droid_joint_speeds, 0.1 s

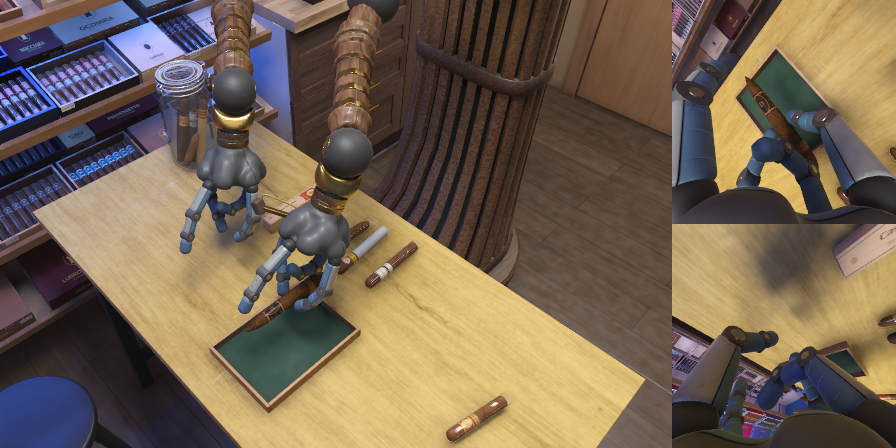R joints 26 46 -83 80 37 -69 -40, 755 12 851, 30 17 -94, -10 98 14, 30, tips 0 -25 179, -26 0 113, 0 25 179, -109 0 179. L joints -55 52 100 91 -29 -62 40, 779 226 858, 49 0 -87, -1 -100 -1, 25, tips 0 18 180, 110 0 179, 0 -26 181, 26 0 113. Torso joints 490. Camera 1186 754 1703, -49 -50 -71, -71 70 0

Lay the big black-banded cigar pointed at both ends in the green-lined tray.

[-0.26, 0.06, 0.13, -0.36, 0.06, 0.29, -0.12, 0.85, 0.000, 0.000, 0.000, 0.000, 0.000, 0.000, 0.000, 0.000, 0.000, 0.000, 0.000, 0.000, 0.29, -0.11, -0.06, -0.54, -0.01, 0.35, 0.11, 0.95, 0.000, 0.000, 0.000, 0.000, 0.000, 0.000, 0.000, 0.000, 0.000, 0.000, 0.000, 0.000, 0.001]
